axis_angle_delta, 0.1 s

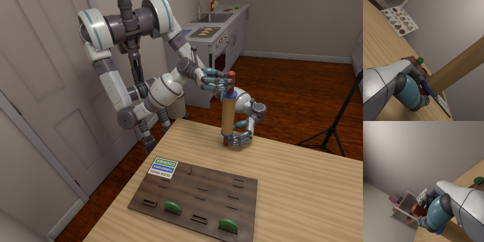R 699 123 383, 82 57 -2, 57 -82 -1, 23, tips 22 36 153, 34 80 155, 10 80 154. L 701 137 69, -37 -92 -11, -93 37 0, 23, tips 21 -36 153, 29 -80 155, 6 -80 155. Base. Camera 1195 -381 773, -68 36 -64, 55 83 -11

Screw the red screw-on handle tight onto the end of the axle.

right position: 0.1 0.0 -0.1; rotation: 0.01 0.98 0.21 0.2; gripper: 0.8; thumb: 0.1 1.7 -0.5; index: -0.1 -1.0 -0.3; middle: -0.1 -0.9 -0.3
left position: 0.0 0.0 -0.1; rotation: 0.81 0.56 0.17 0.1; gripper: 0.8; thumb: 0.3 -3.6 -1.4; index: 0.0 2.4 -1.0; middle: 0.1 1.2 -0.5
base: 0.0 0.0 0.0
